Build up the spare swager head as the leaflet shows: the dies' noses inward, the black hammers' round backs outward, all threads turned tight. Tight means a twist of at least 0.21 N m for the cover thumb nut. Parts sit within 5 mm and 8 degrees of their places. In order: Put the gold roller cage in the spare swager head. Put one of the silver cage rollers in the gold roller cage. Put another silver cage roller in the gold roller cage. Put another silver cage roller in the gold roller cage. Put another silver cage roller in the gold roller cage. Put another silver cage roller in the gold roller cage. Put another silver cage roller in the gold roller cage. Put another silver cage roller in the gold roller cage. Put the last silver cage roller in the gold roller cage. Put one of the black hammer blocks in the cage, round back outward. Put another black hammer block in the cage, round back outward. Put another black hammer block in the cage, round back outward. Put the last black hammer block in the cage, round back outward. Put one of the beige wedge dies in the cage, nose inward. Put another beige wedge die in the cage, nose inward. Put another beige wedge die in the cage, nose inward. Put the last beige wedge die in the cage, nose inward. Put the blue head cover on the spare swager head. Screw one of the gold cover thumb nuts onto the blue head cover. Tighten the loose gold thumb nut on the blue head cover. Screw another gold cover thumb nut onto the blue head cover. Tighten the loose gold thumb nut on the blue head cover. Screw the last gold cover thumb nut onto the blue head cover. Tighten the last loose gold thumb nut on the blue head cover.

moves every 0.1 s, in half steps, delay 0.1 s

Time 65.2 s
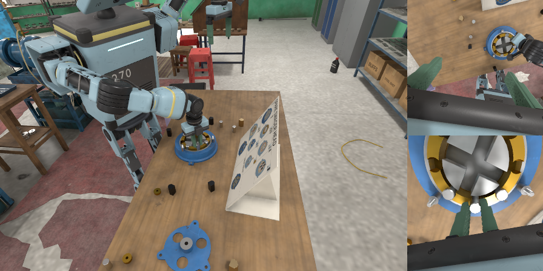C538 R477671446502600499589499546019e420582406 L507571495500600500437500423110e485510570

R500510500
R500508500
R500506500500500500510
hold
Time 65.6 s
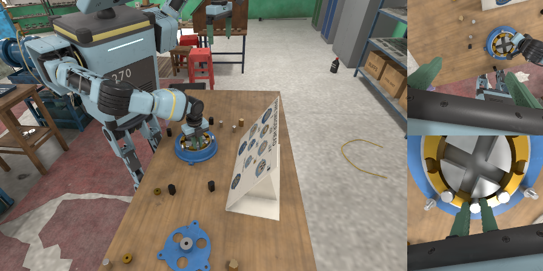C538 R477674446502600499589499546019e420583407 L507571495500600500437500423110e485510570

hold
hold
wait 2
R498478498
R494454490500502500500
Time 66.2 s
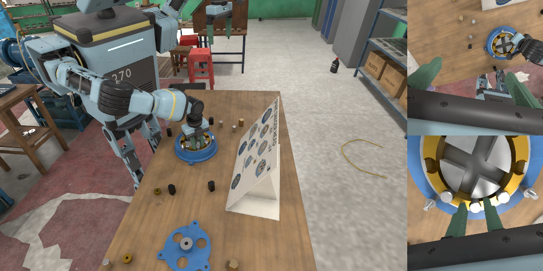C538 R477673446502600499589499546029e421584407 L507571495500600500437500423110e485510569

R478450456500504500500
R457462420500504500509
R447478398500506500500
R443492392500506502500e429478433
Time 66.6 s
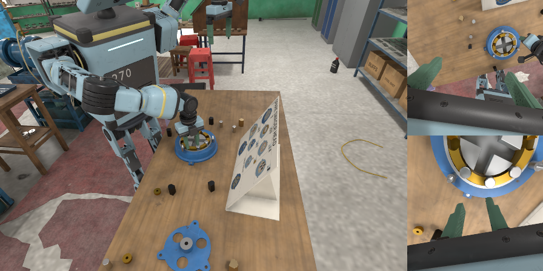C538 R471664434502600499590498544038e414577398 L507571495500600500437500423110e485510570

R443500392500506502500e425484439
R443500392500506500500e422488445
R441500391500506502500e420492451
R443500390500506502500e422494457
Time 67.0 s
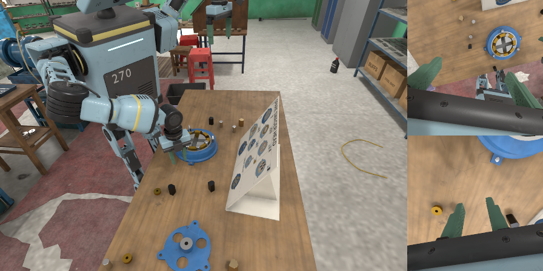C538 R458663411502600499592499540038e397573384 L507571495500600500437500423110e485510570

R441504391500506502500e422496463
R443502392500506500500e424496469
R443498392500506500500e426496475
R441500393500506502500
